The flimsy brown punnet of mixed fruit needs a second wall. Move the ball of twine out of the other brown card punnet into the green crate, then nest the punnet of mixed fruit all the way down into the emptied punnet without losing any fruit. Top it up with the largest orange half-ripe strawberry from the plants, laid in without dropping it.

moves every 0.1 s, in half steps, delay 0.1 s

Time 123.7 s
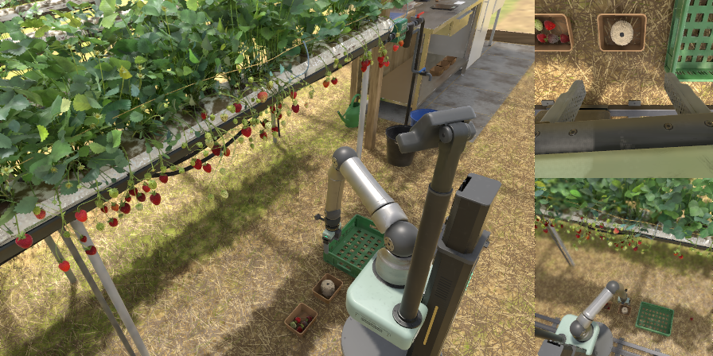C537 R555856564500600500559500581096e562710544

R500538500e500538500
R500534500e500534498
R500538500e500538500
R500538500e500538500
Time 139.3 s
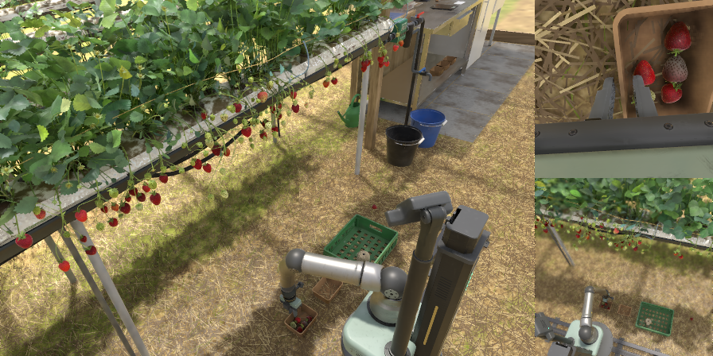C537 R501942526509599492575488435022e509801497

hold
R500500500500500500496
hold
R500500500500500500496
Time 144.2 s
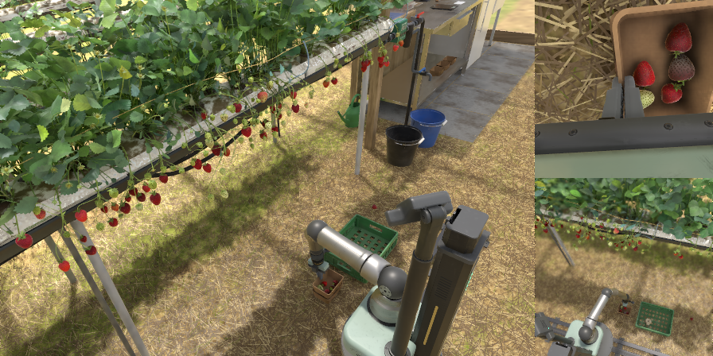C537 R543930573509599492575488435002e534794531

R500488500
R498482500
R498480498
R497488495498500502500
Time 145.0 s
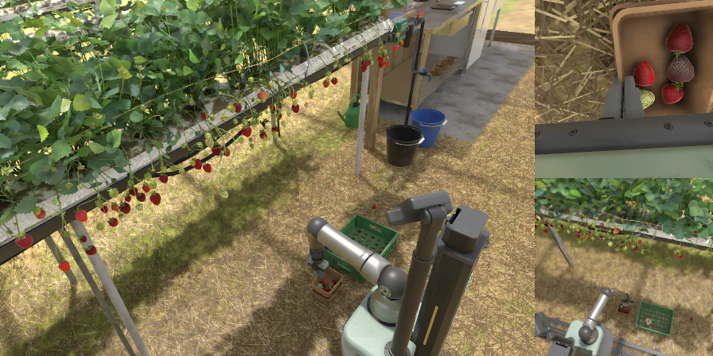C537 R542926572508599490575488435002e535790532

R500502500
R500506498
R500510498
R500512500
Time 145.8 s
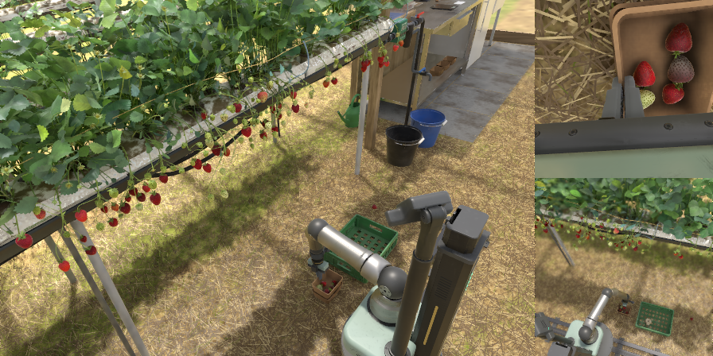C537 R542929572507599490575488435002e535793532

R500498500
hold
hold
hold
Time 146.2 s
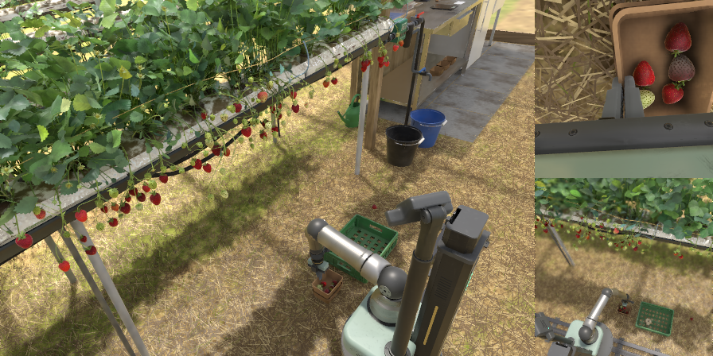C537 R542929572508599490575488435002e535793532

R500492500
R500486500
R503486496502498500500
R507492493
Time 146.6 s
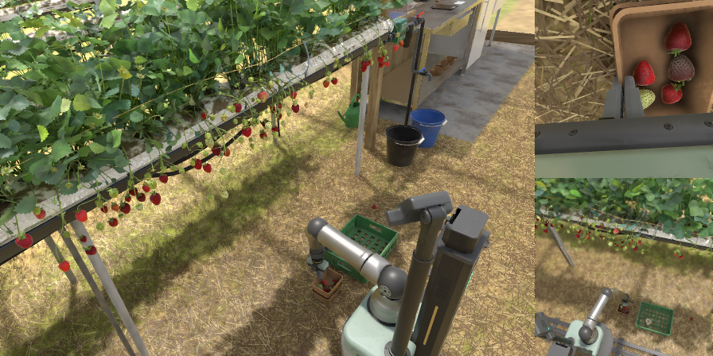C537 R542927572508599491575488435002e535791532

R505494497
hold
R500500498
hold
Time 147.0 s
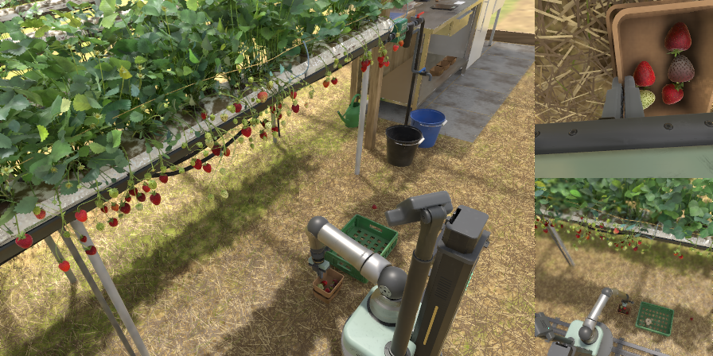C537 R543926571508599491576489436002e535789532

hold
hold
R500502500
R500506500
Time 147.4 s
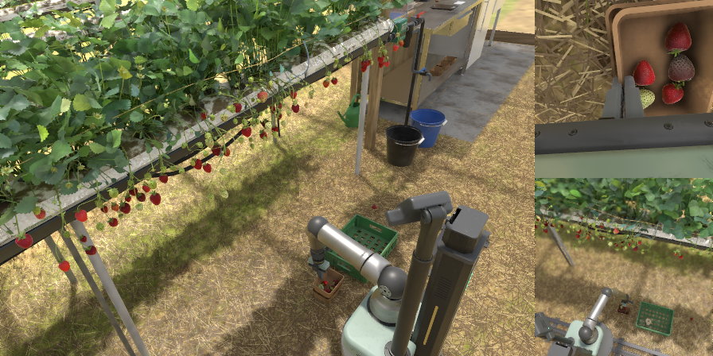C537 R543926571508599491576489436002e535789532

R500510500
R500512500
R500510500
R498510500
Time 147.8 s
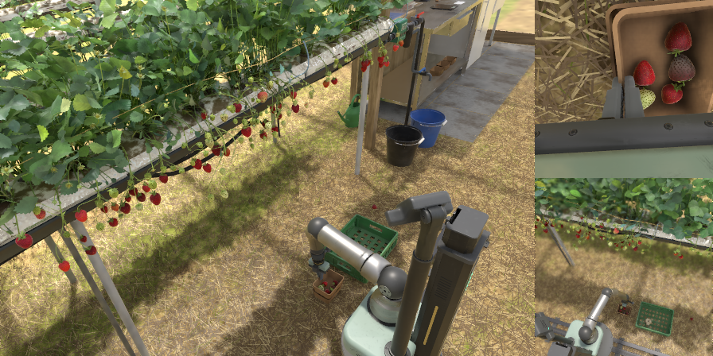C537 R543929571508599491575488435002e535791532

R500510500
R500500500500500500500
hold
hold
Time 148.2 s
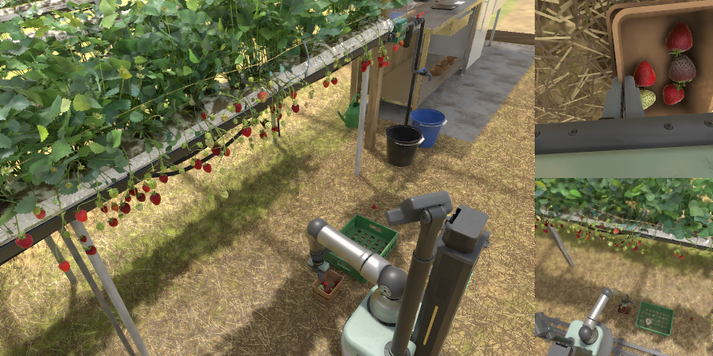C537 R543929571509599491576488436002e535792532

hold
hold
hold
R502500500500500502500
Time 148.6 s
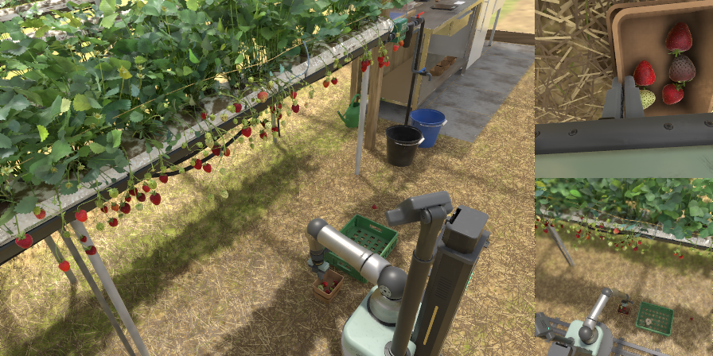C537 R543929571509599491575488436002e535792532

R502494498
R502488498
R503488496500500502500
R505492495499500504500
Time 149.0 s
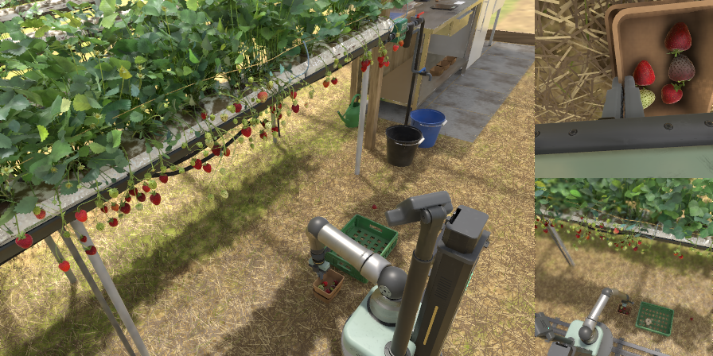C537 R543927571508599491576489436002e535790532

R505496497
hold
hold
hold
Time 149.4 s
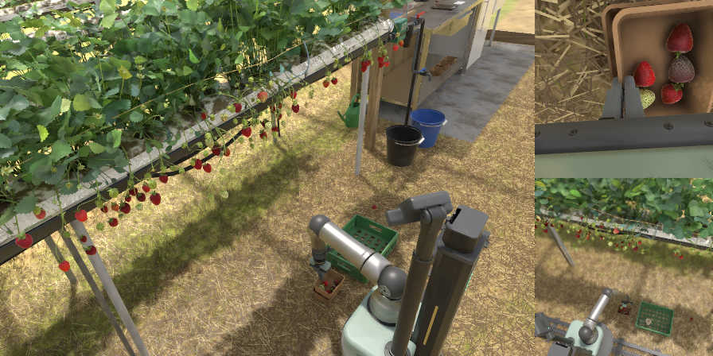C537 R544927570506599491576490436002e537788533

R497500504500502498500
R496500507
R496500509502500498500
R496502511
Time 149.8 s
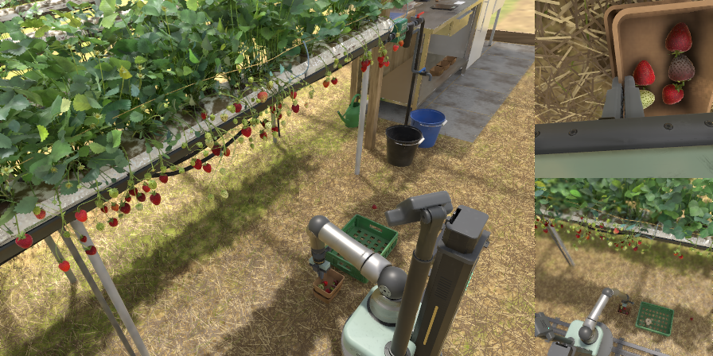C537 R544927571507599491575489435002e536789533

R496504507500500498500
R500506502500500498500
R498508502
R498510502
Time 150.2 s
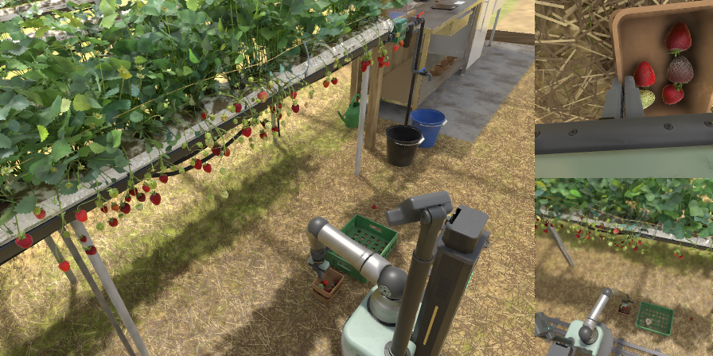C537 R543928573508599492575489435002e535791532

R500510500
R502510498
R500508500
hold
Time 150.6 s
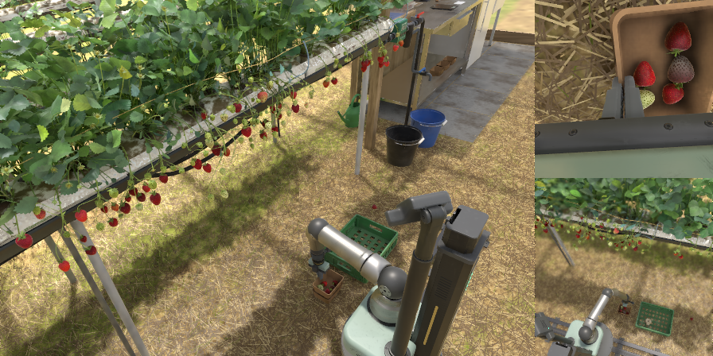C537 R543930573508599492575489435002e536793532

hold
hold
R500502500
R500508500
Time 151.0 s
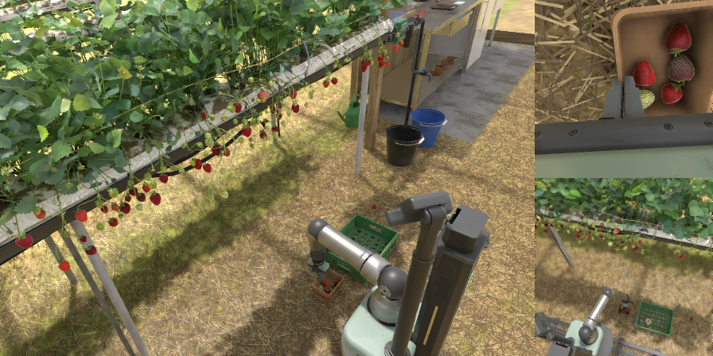C537 R543930573508599492575489435002e536793532

R500510500
R500510500
R500510498
R500512498
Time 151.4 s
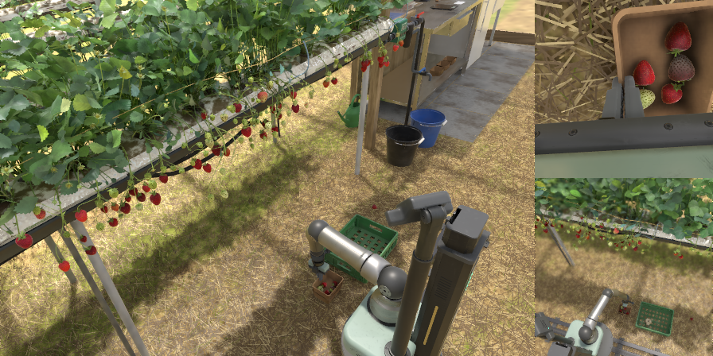C537 R543933573508599492575489435002e536795533

R500512500
R500510500
R500510500
R500512500
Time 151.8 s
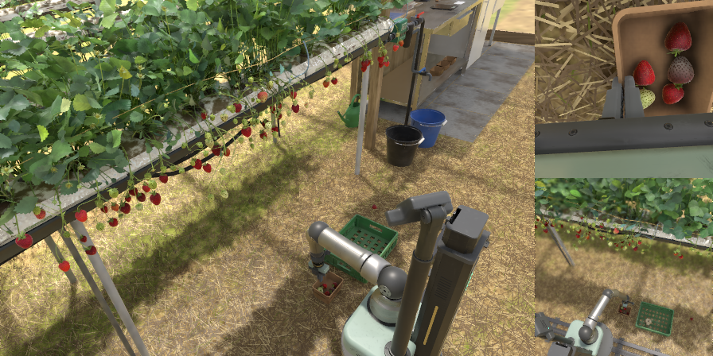C537 R543935573508599492575489435002e536798533

R500514500
R500500500500500500500
hold
hold
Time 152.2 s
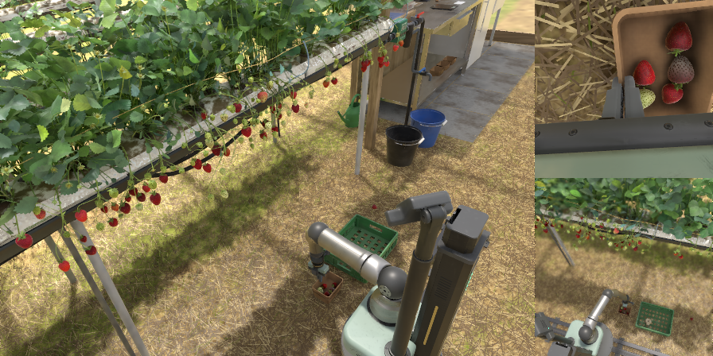C537 R542935573508599493575489435002e536798532

hold
hold
hold
R502500498500500500524
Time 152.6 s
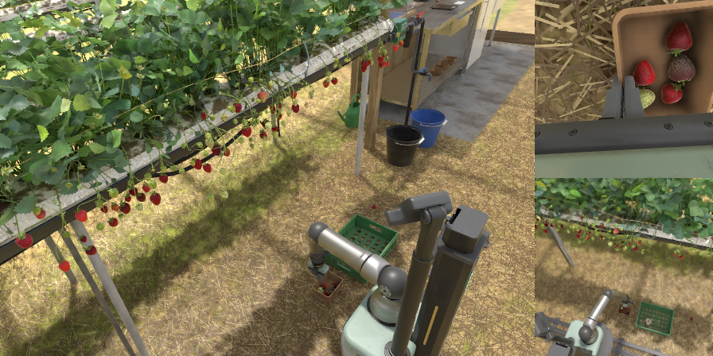C537 R543935573508599493575489435002e536798532

hold
hold
hold
hold
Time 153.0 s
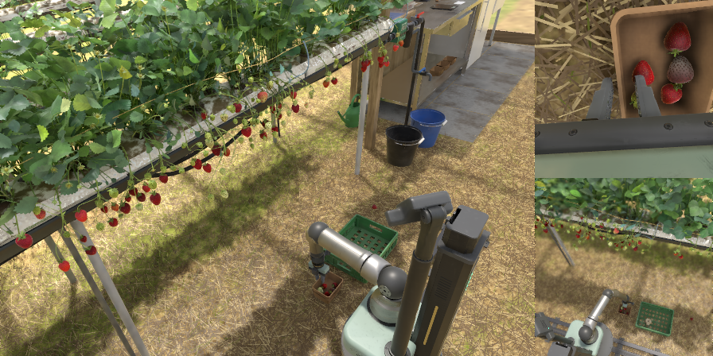C537 R543935573508599493575489435026e536798533

hold
hold
R498488502
R497470504
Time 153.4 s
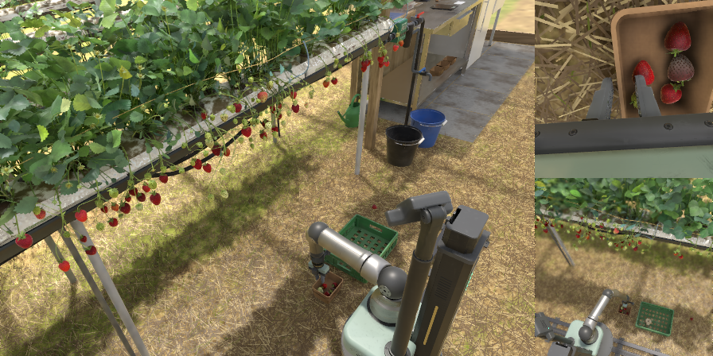C537 R543935573508599493575489435026e536798533

R495444505
R493420505502498502500
R491404506507496507500
R489398506512494511533
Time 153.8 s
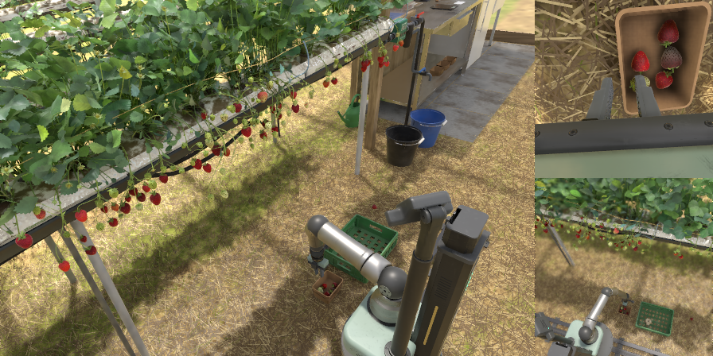C537 R541921574506600494576491435026e535787532

R485394503518490514500
R485392503523488517500
R485392505525490519500
R483392503525488519500
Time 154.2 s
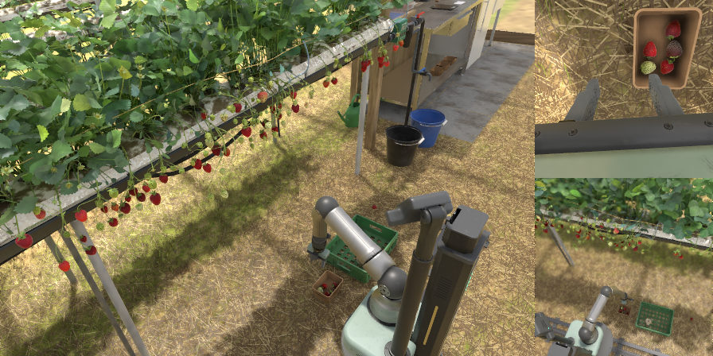C537 R538897575494599510580510441059e543760531

R483394503525488519500
R483394503523488519500
R483390503522488521500
R483388503524488521500
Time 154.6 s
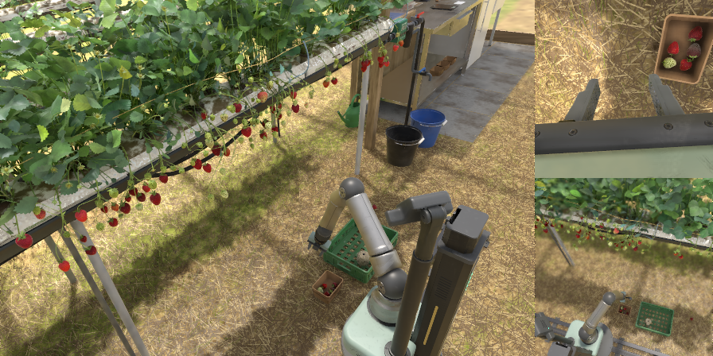C537 R534873575478594527582532453059e568738531

R483390505527488520500
R481390502525488519500
R481390502524488521500
R483390503524488521500
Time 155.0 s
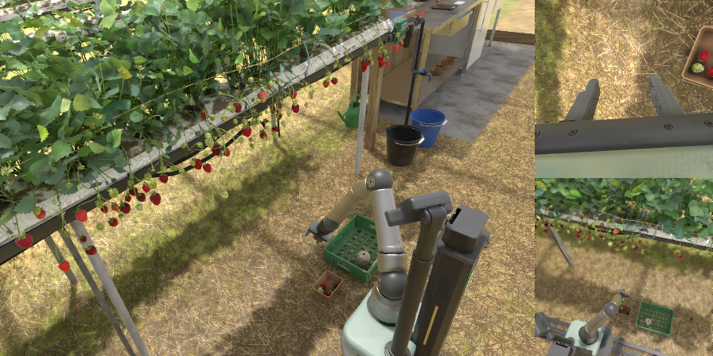C537 R531848576462583542579552469059e593725525

R484390501524488521500
R482388500524488521500
R482388500524488521500
R482388500524488521500
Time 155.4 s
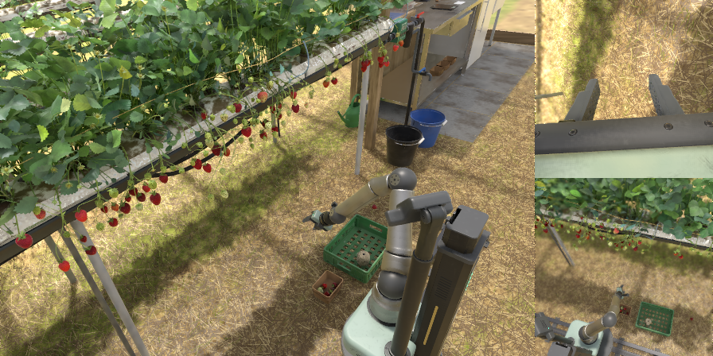C537 R527823576447567552572568487059e611719516

R484386501524488521500e579504471
R484388499524486521500e579510475
R484388499524486521500e572516478
R482386498524488521500
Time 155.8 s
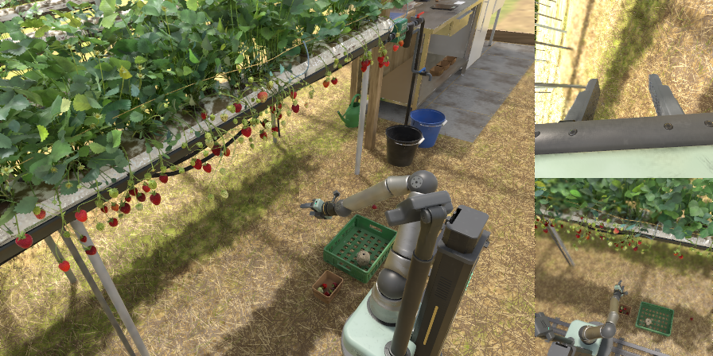C537 R524798575433547557562578508059e626718508

R484384501524488523500
R484384499524486523500
R486384499524488521500
R486386499524488521500
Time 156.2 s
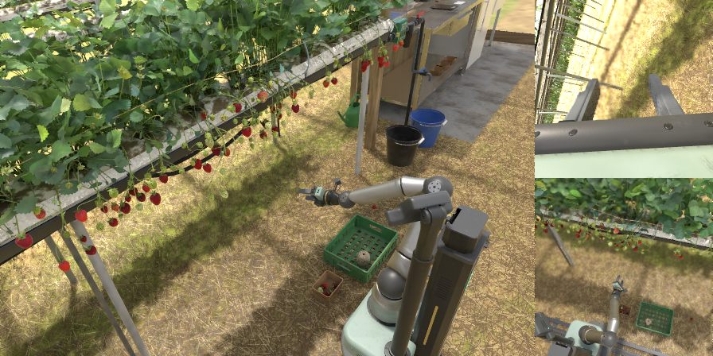C537 R520772575422525557547583529059e640722504

R486386497524486521500
R486386497524486521500
R487384495524488521500
R487386495524488521500
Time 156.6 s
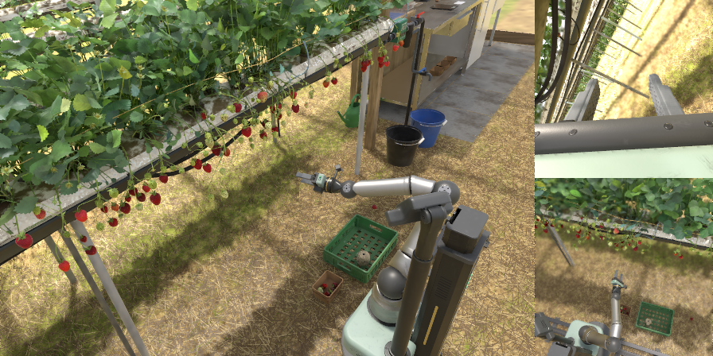C537 R517747574415502552531582548059e648729506

R487386495524488521500
R486388497525488519500
R486388499521490517500
R485390503517490516500
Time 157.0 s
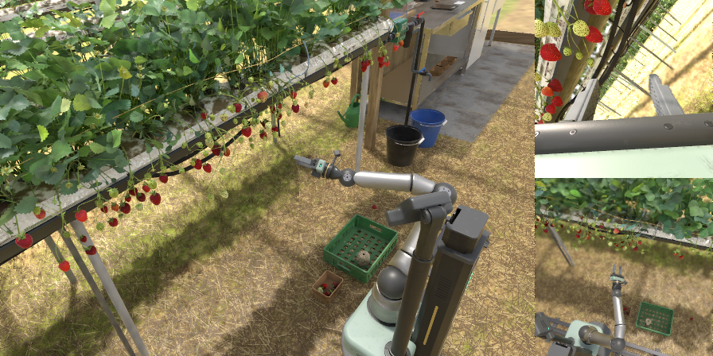C537 R515722573412481543515575565059e651738514

R483390505516492513500
R480392508514494511500
R477394512511496508500
R478396516505498507500
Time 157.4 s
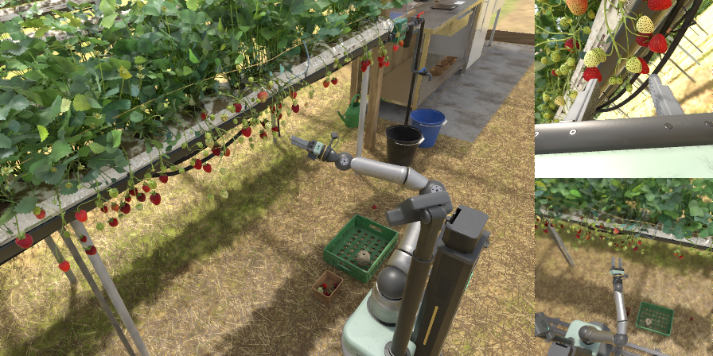C537 R510697574412468535505568573059e645740521

R476396518503498505500
R473398521
R475406521
R478418518
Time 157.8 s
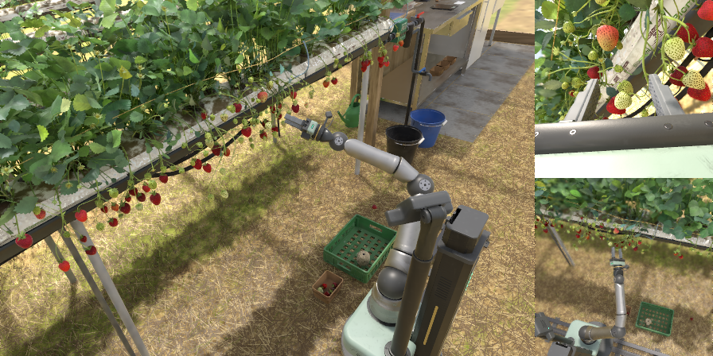C537 R505674578412466533502566575059e632733523

R485442513
R492464509
R497484505
hold
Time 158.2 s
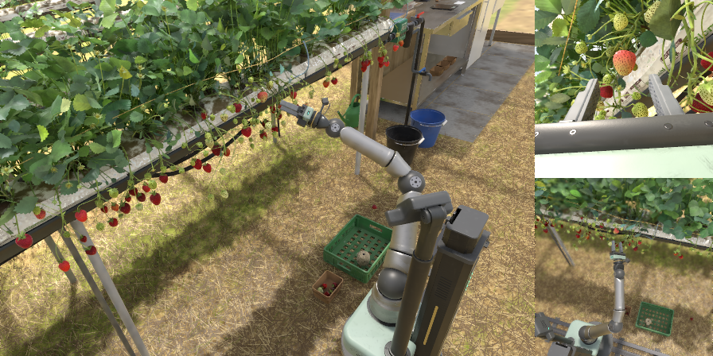C537 R502663581412466533502566575059e622728522

hold
hold
R491496504
R478492510
R460488516500500498500
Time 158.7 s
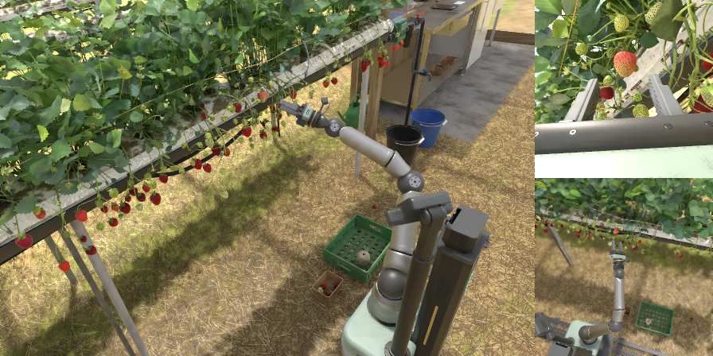C537 R501662582412465533502566575059e621727522

R450484523
R449482520
R453482519
R458484518
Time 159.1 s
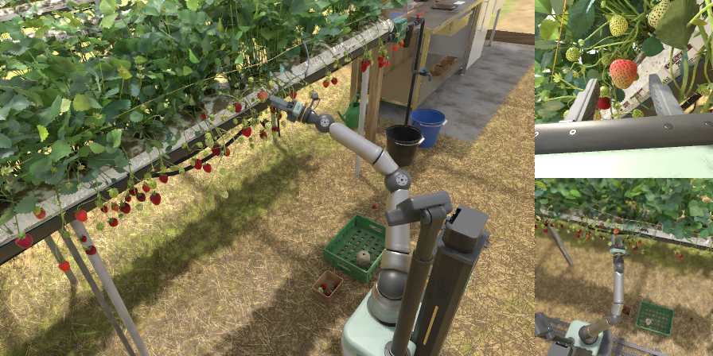C537 R491659586412466533502566575059e608726525

R462486515
R471488512
R478492510
R489496506
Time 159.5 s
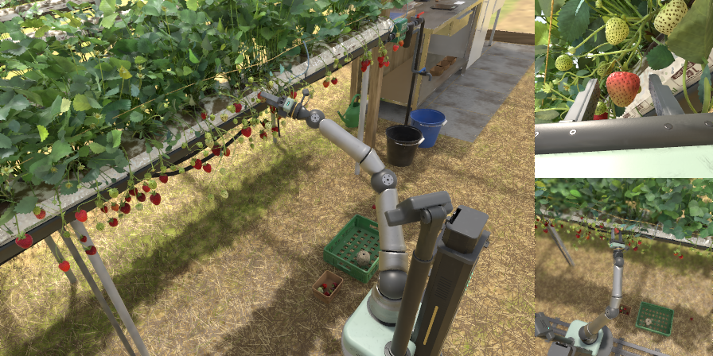C537 R483656589412466533503566575059e596726526

R496498501
hold
R500500500500500500497
hold
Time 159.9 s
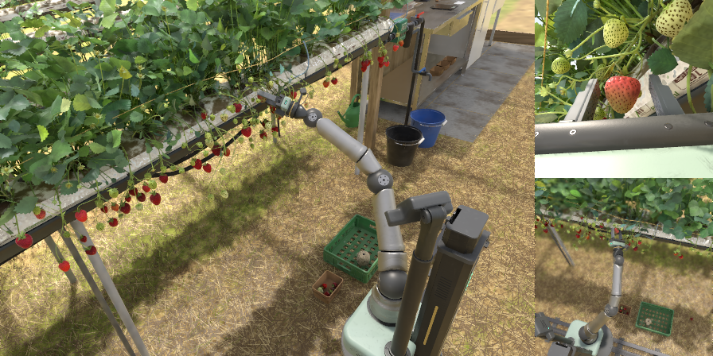C537 R481655590412466533503566575059e593726526

R500500500500500500497
hold
R500500500500500500497
hold
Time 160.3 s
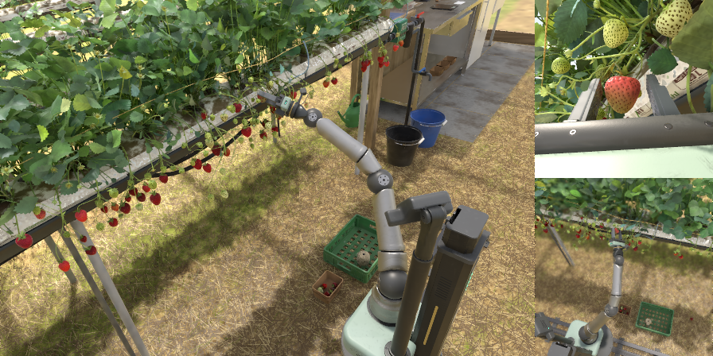C537 R481655590412466533503566575053e593726526

R500500500500500500497
hold
R500500500500500500497
hold
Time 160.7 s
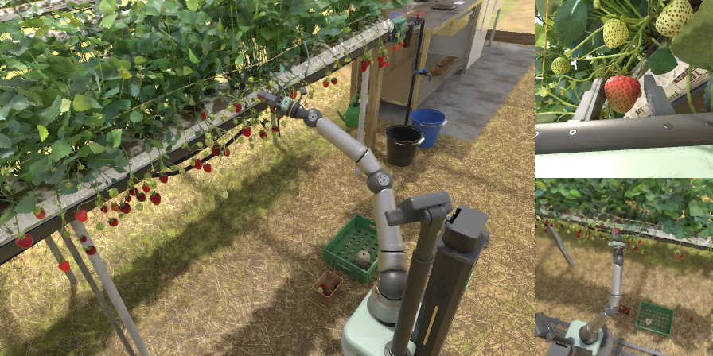C537 R481655590412466533503566575047e593726526

R500500500500500500497
hold
R500500500500500500497
hold
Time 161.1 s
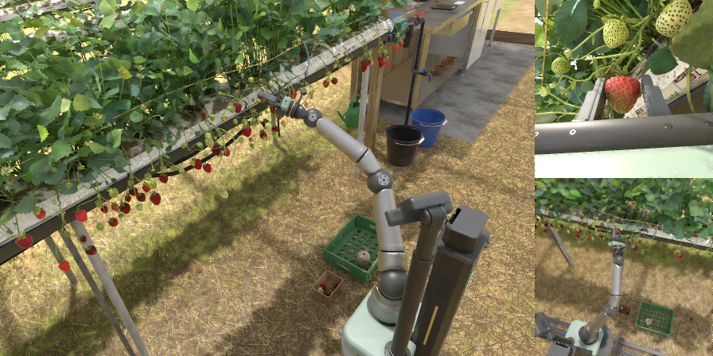C537 R481655590412466533503566575041e593726526

R500500500500500500497
hold
hold
hold
R502502498500500500497
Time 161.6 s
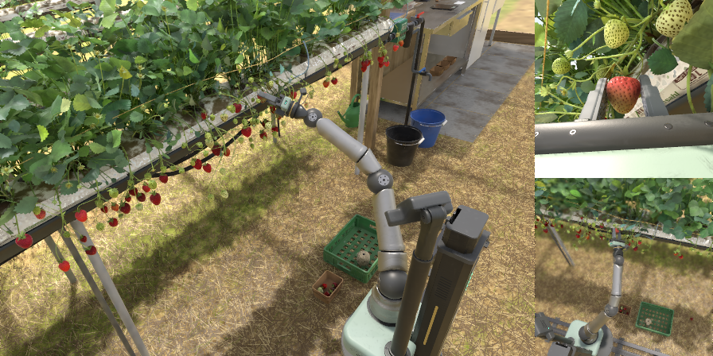C537 R481655590412466533503566575037e593726526

R505504497
R505504495
R505504495
R507502493500500500500
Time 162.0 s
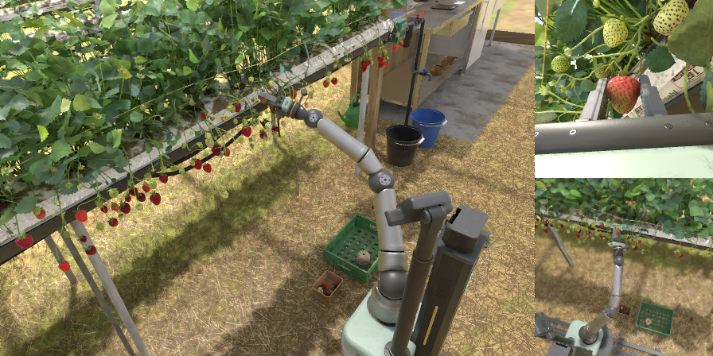C537 R482656590412466533503566575036e595726526

R510504492
R510506490
R508506489
R508504491
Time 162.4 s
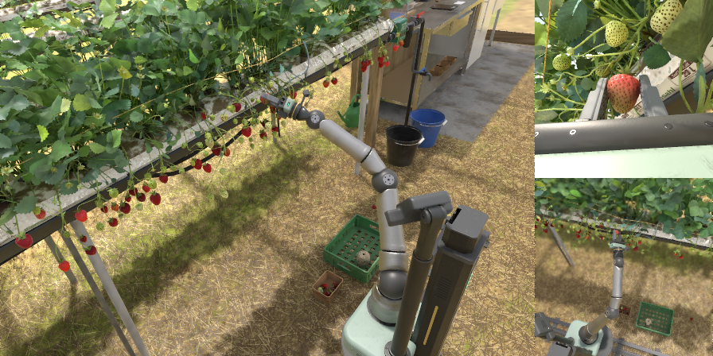C537 R484657589412466534503567575036e598726526

R507504497
R507502497
R505502497
hold
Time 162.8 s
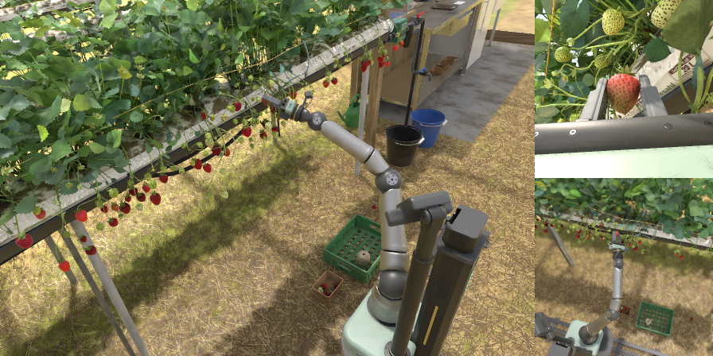C537 R486658587412466534503566575036e601726525

hold
R502500500
hold
R502500500
R511504496
R524510491
